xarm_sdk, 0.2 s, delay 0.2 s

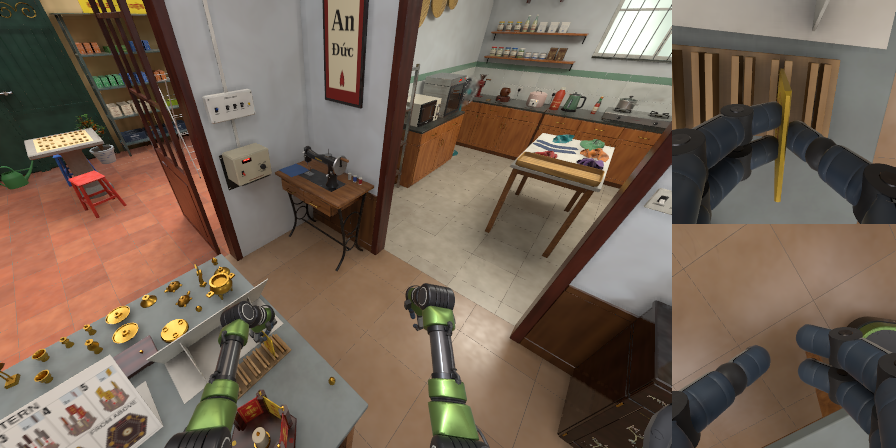R 594 -339 1028, 2 -14 -99, -97 -23 1, 16, tips 0 -17 145, 12 16 147, -12 16 147. L 653 192 934, 10 9 -99, 65 -76 0, 0, tips 0 8 145, 12 -8 146, -12 -8 146. Base. Head -6 38. Camera 121 -10 1841, 78 -9 -62, -11 -99 0
right.set_servo_cartesian([593.9, -339.0, 1027.8, 179.5, -8.1, -76.6])
right.set_gripper_position(106)
right.move_thumb(0.0, -17.1, 145.5)
right.move_index(11.5, 15.9, 146.5)
right.move_middle(-11.5, 15.5, 146.6)
left.set_servo_cartesian([652.8, 192.3, 934.5, -179.8, -7.7, 40.3])
left.set_gripper_position(0)
left.move_thumb(0.0, 7.5, 144.7)
left.move_index(11.5, -8.1, 146.3)
left.move_middle(-11.5, -8.2, 146.4)
base.move(0.0, 0.0, 0.0)
head.move(-6.3, 37.8)

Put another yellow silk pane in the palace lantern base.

right.set_servo_cartesian([593.7, -339.0, 1027.8, 179.5, -8.1, -76.6])
right.set_gripper_position(107)
right.move_thumb(0.0, -17.1, 145.4)
right.move_index(11.5, 16.1, 146.6)
right.move_middle(-11.5, 15.6, 146.5)
left.set_servo_cartesian([652.9, 192.1, 1016.4, -179.8, -7.7, 40.3])
left.move_thumb(0.0, -7.1, 136.9)
left.move_index(11.5, 3.6, 140.8)
left.move_middle(-11.5, 3.5, 140.8)
